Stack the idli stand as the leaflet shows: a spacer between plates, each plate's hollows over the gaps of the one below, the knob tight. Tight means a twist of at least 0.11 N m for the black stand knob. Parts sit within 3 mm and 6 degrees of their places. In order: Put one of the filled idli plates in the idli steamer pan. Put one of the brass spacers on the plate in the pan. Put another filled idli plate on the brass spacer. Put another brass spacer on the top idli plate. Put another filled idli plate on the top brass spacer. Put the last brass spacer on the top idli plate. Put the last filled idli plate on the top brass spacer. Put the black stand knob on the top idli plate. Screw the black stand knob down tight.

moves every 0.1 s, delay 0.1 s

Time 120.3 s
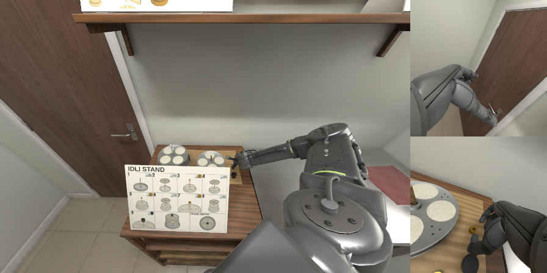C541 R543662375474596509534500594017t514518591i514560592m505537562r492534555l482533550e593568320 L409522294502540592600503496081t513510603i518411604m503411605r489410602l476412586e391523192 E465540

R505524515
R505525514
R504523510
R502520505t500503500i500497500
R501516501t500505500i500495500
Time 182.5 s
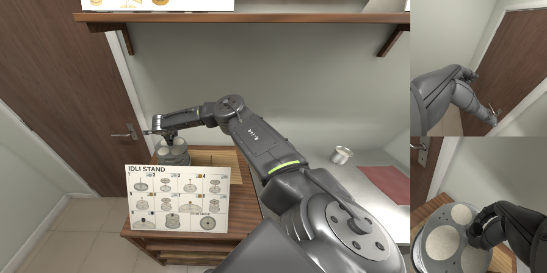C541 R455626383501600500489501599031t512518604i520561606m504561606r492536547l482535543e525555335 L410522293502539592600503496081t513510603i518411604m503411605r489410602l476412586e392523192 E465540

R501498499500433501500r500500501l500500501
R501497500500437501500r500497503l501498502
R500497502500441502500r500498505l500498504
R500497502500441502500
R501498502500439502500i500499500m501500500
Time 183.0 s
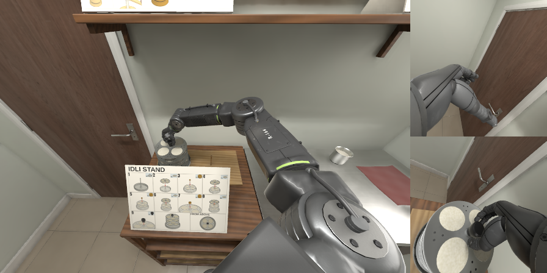C541 R455626382503600499414503551037t512515604i520564606m504564606r492533550l482533545e537559337 L410523293502540592600503496081t513510603i518411604m503411605r489410602l476412586e392523192 E465540

R501499499499441503500t501504501i500495500m501496500r500500504l501500504
R500499497499455504500i500494500m501494500
R500500495499472503500t501505500i500494500
R500499496500486502500t500505500i500499500m500494500l500500501
R501499497501500500500t500501500m500497500
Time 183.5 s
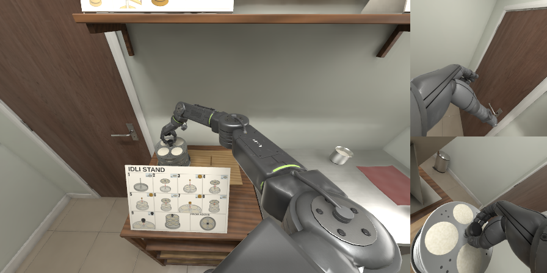C541 R455626383501600500401500484029t513518605i520560606m506559606r492534555l482533550e525570334 L410523293502540592600503496081t513510603i518411604m503411605r489410602l476412586e392523191 E465540

R502499498501520499500t501508499i499495499m500497499
R502499499501538499500t501515496i499491498m499494497r500500498l500500498
R502499498501550500500t501511497i499494499m499496498e543479509
R502499497501555502500t501512497i499493498m500495498r500500497l501500498
R501499497500557502500t501514497i499492498m500493498l501500498
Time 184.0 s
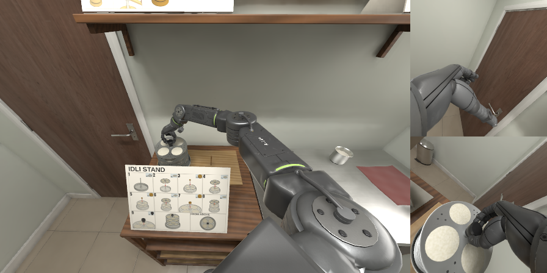C541 R455626383503600500401503513026t513520605i520558606m505558605r492534554l482533549e534567336 L410523293502539592600503496081t513510603i518411604m503411605r489410602l476412586e392523192 E465540

R501499496500557503500t501516496i499491498m500492497r500500498
R501499497501558502500t502517495i499490497m500491496r500500498l500500498
R501499498501561502500t503519494i499489497m500490496r500500498l500500498
R500498498502566501500t503519494i498488497m500489496r500500498
R500498498502571500500r500500498l500500498
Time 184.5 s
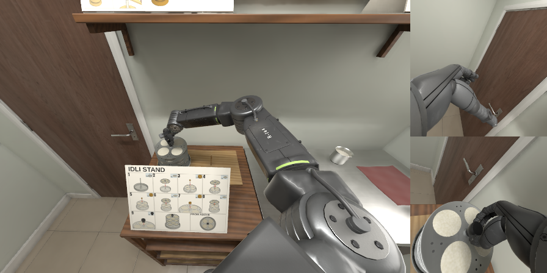C541 R455626382501600499434502575025t511521604i520558605m505559605r492533551l483533546e535556337 L410523293502540592600503496081t513510603i518411604m503411605r489410602l476412586e392523191 E465540

R500498499502573500500t503518495e440507486
R500498498502561499500t501509498i499494499m499495499
R500498498502542499500t500501500i501500500m500501500r500500501l500500501e457503485
R501498498501508499500t499500500i501501500m500502500
R501498499501473500500t500499500i500502500m500502500
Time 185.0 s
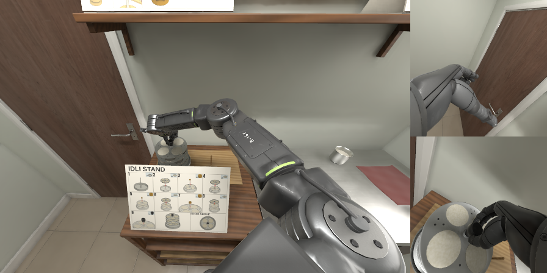C541 R455626383500600499525501597026t512520604i520559606m505559605r492533549l482533544e517557333 L410522293502540592600503496081t513510603i518411604m503411605r489410602l476412586e392523192 E465540

R502499499500447500500t501498500i500502500m500502500e541488512
R503499499500434500500t501497500i500503500m500503500
R503499498500430500500t500496500i500503500
R502498498500431501500r500500501l500500501
R501498499500434501500t500498500r500500503l500499502
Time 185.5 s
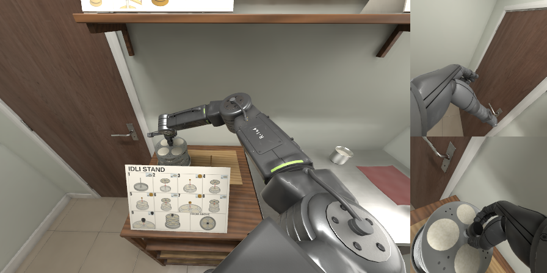C541 R455626382501600499464501593034t512517605i521563606m505563605r492533550l482533545e530554336 L410522293502539592600503496081t513510603i518411604m503411605r489410602l476412586e392523192 E465540

R501497501500439502500
R500497502501442502500r500500503
R501497502501441502500l500500501
R501498501500437502500i499500500
R501499499499444503500t501505500i499494500m500495500r499501502l500501503
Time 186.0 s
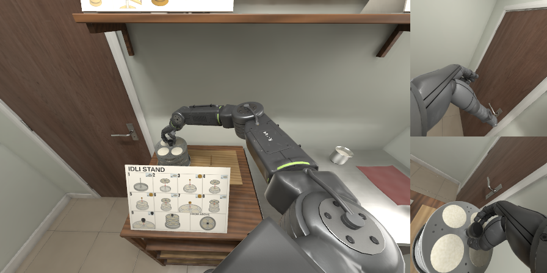C541 R455626383503600500405503532037t512515605i521564606m505564605r492533554l482532547e537563337 L410522293502540592600503496081t513510603i518411604m503411605r489410602l476412586e392523192 E465540

R500500497499460503500
R500500495499477503500t501505500i500493500m500495500
Rt500505500i500499500m500495500
R502499497t500499500m500495500
Rt500504499i500495499m500498499
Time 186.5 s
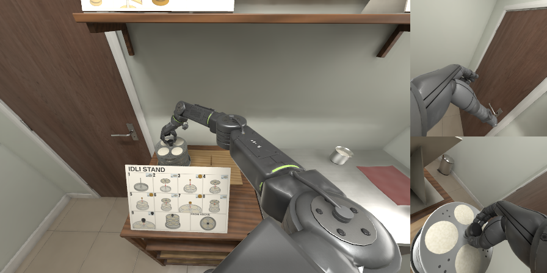C541 R455626383500600499402500480028t512518605i520559606m505558606r491534556l482533550e524570334 L410523293502540592600503496081t513510603i518411604m503411605r489410602l476412586e392523191 E465540

Rt501511497i499491498m500495497r500500498l501500498
Rt502519495i499489497m500492496
R502499498501503500500t502522493i498488496m499490496r500500497l501500498
R502499499501518499500t502521494l500500498
R502499499501535499500r500500498
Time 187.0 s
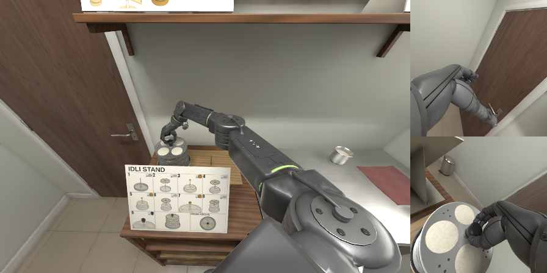C541 R455626383500600500402500480025t512520604i520557605m505557605r491534554l482533548e524570334 L410522293502540592600503496081t513510603i518411604m503411605r489410602l476412586e392523191 E465540

R502499498501548500500r500500498l500500498e544481510
R502499498501555501500i499488497r500500498
R501499497500557502500
R501499497500557502500r500500498l501501498
R501499497500558502500
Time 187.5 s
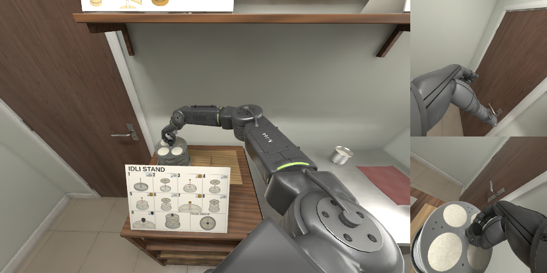C541 R455626383503600500409502541025t513520604i521557605m504557605r491534551l482533546e537562337 L410522293502540592600503496081t513510603i518411604m503411605r489410602l476412586e392523192 E465540

R501499498501560502500
R501499498502565501500m500489496r500501498l500501499
R501499499502570500500
R501499499502573500500e442506487
R501499498502565499500t502511497i499493498m500494498
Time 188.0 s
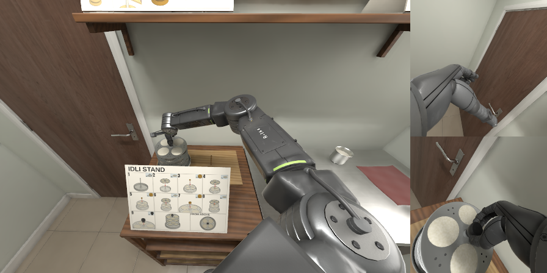C541 R455626383500600498472502596024t512521604i521557606m505558605r492535548l482535544e530556336 L410522293502540592600503496081t513510603i518411604m503411605r489410602l476412586e392523191 E465540

R501499498502546499500t500501500i500499500m500499500r500500501e454505485
R501499498502516499500t499500500i500501500m500501500
R502499498501480499500t500499500i500502500m500502500
R502499498500452500500t500499500i500502500m500502500e536491512
R502499498500435500500t500498500i500503500m500502500
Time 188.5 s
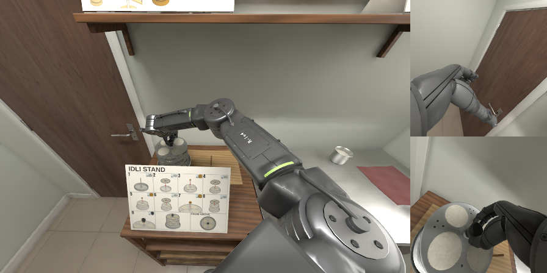C541 R455626383500600500521500598028t511519604i521559606m505560605r492535549l482535543e518557333 L410523293502540592600503496081t513510603i518411604m503411605r489410602l476412586e392523192 E465540

R502499498500431500500t500496500i499505500m500505500r500500502l500499502e547495510
R502499498500432501500i499503500m500504500r500498503l500499503
R502498499499436501500t501498500r500498503
R501498501500439501500m501499500r500499503l500500503
R501497502501442502500
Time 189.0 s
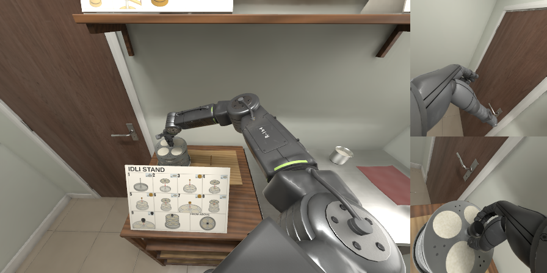C541 R455627382502600499436502577037t512515604i520564606m505565605r492533552l482534546e535555337 L410523293502539592600503496081t513510603i518411604m503411605r489410602l476412586e392523192 E465540

R500497502501441502500
R501497502500439502500r500500501l500500501
R500499500499441503500t500504500i500495500m500496500r500501502l500499502
R500500497499455503500t500505500i500494500m500495500
R500500495499472503500i500493500m500495500
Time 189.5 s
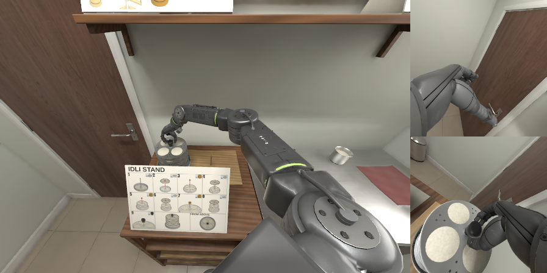C541 R455626383503600501400503504034t512516604i520563606m506563605r492533554l482534549e531567336 L410523293502540592600503496081t513510603i518411604m503411605r489410602l476412586e391523192 E465540

R501499495500486502500t500504500i500499499m500495500
R502499497500500500500t500499500m500495500
R502499499501520499500t500502500i499496500m500499500
R502499499501538499500t501511498i499492499m500496498r500500499l501500499
R502499498501550500500t502519495i499489497m499492496r500500497l501500498e542478510
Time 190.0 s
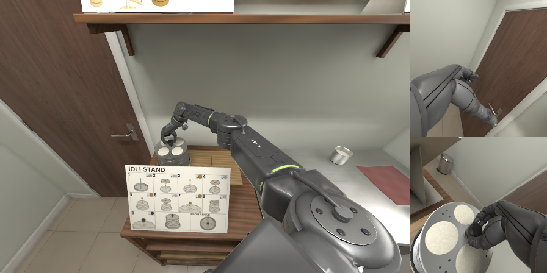C541 R455626383501600500401501486028t512517605i520559605m506558606r492534555l482533550e527570334 L410523293502540592600503496081t513510603i518411604m503411605r489410602l476412586e392523191 E465540

R502499497500555502500t502522494i499488497m499490496
R502500496500557502500t502520494i498488497l501500498
R502499496500558502500t502521494i498487497m500490497r500500498l500500498e500472501 Le500500502
R501499497501558502500t503520494i498486496r500500498e491484500
R501499497502562502500m500489496r500500498l500500498
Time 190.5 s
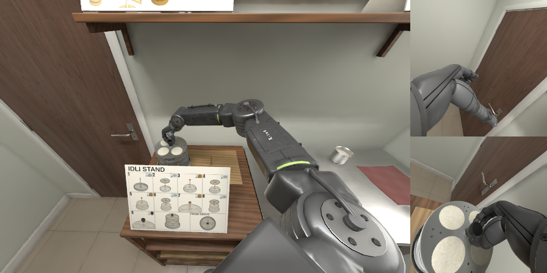C541 R455626383502600499418502557025t512521604i520558606m505558605r492534552l483533547e537558337 L410522293502540592600503496081t513510603i518411604m503411605r489410602l476412586e392523191 E465540

R501499498502566501500e466498495
R501499498502571501500r500500498l500501498e451500491
R500499498502573500500t503518495l500500499e438503485
R500499498502561499500t501509498i499494499m500495499
R500499497502541499500t499500500i500501500m500501500r500500501l500500501
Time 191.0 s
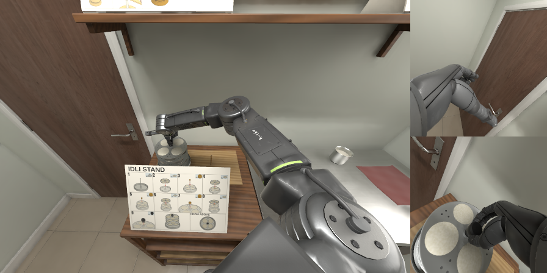C541 R455626383500600498486502599024t512521604i521558606m505557605r492534550l482534545e524557335 L410522293502540592600503496081t513510603i518411604m503411605r489410602l476412586e392523191 E465540

R501499498501508499500m500502500l500500501e488498496
R501499499501473500500t500499500i500502500m500502500
R502499499500447500500t501498500i500502500m500501500
R503499498500434500500t501497500i500503500m500503500e549492513 Le500501501
R503499498500431501500t501495500i499505500m500504500r500500502l500500501
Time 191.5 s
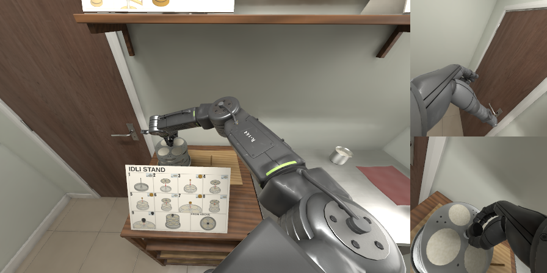C541 R455626383500600500511500599029t511519604i521560606m505561606r492534550l482533545e522556334 L410523293502539592600503496081t513510603i518411604m503411605r489410602l476412586e392523192 E465540

R502499498500433501500t501497500i499503500m500503500r500500503
R501498499500436501500m500501500r500500503l500500501
R500497500500439501500r500500503l500500501
R500497501500442502500l500500501
R501497502500441502500l500500501
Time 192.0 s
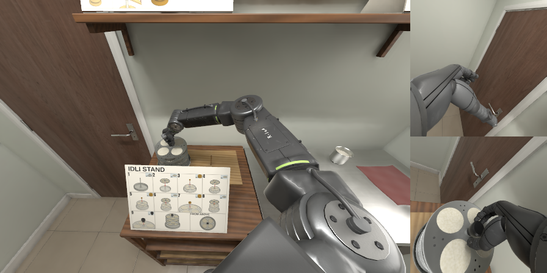C541 R455626382503600499422503562037t512515604i520564606m505564606r492533554l482533547e537557337 L410522293502540592600503496081t513510603i518411604m503411605r489410602l476412586e392523192 E465540

R501498502500438502500l500500501
R501499499499443503500t500505500i500493499m500494499r500500501l501499503
R500500496499458504500
R500500495499475503500t500505500i500493500m500495500
Rt500504500i499500500m500495500
